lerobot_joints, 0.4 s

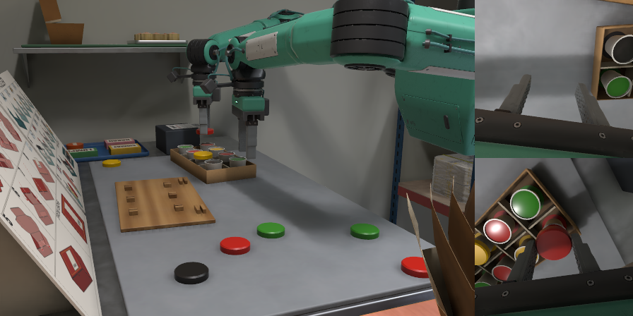R joints 109 49 -116 94 -78 79 -125, 624 -321 100, -1 0 -100, -24 -97 1, 48. L joints 98 16 -98 94 97 -84 79, 565 -17 102, 1 0 -100, 4 -100 0, 62. Torso joints 519. Base. Camera 770 993 332, -17 -96 -23, -98 18 0
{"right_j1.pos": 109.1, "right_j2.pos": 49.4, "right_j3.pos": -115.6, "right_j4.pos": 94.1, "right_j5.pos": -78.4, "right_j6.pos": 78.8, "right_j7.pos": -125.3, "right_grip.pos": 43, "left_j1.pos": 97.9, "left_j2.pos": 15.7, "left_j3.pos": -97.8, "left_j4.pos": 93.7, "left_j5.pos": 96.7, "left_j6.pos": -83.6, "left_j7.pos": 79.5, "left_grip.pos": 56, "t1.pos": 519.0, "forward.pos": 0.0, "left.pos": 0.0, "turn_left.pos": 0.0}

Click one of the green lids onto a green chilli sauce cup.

{"right_j1.pos": 109.1, "right_j2.pos": 49.5, "right_j3.pos": -115.6, "right_j4.pos": 94.1, "right_j5.pos": -78.6, "right_j6.pos": 78.7, "right_j7.pos": -125.3, "right_grip.pos": 35, "left_j1.pos": 99.8, "left_j2.pos": 30.0, "left_j3.pos": -99.5, "left_j4.pos": 109.8, "left_j5.pos": 96.2, "left_j6.pos": -82.9, "left_j7.pos": 81.0, "left_grip.pos": 56, "t1.pos": 518.7, "forward.pos": 0.0, "left.pos": 0.1, "turn_left.pos": 0.0}
